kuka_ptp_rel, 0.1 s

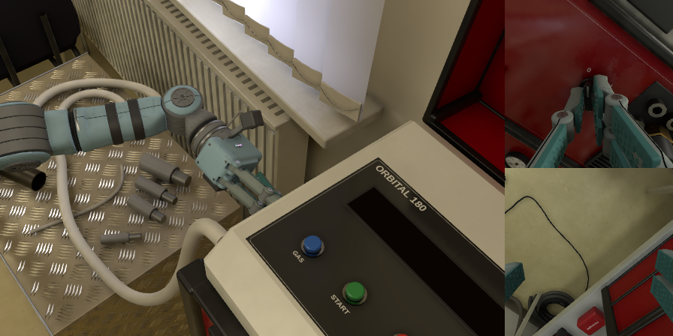R joints 70 0 46 0 -115 0, 552 -211 1127, 0 0 -100, 0 100 0, 120. L joints 38 37 43 109 -65 128, 588 365 1117, 77 -62 -16, -44 -69 58, 9. Torso joints 486. Camera 624 -74 1781, -11 61 -78, 99 17 -1

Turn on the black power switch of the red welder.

L: PTP_REL {A1 -0.32, A2 0.04, A3 0.57, A4 0.00, A5 0.36, A6 -10.98}
L: GRIP(0.0)
